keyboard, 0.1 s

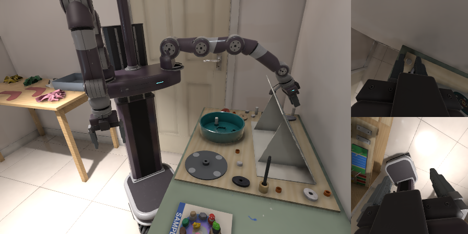R -285 432 637, 0 100 0, -96 0 -29, 94. L 632 481 992, 49 87 -3, -7 1 -100, 26. Base. Camera 1367, -3 47 88, 100 6 0

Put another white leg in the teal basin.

L> d1 f4
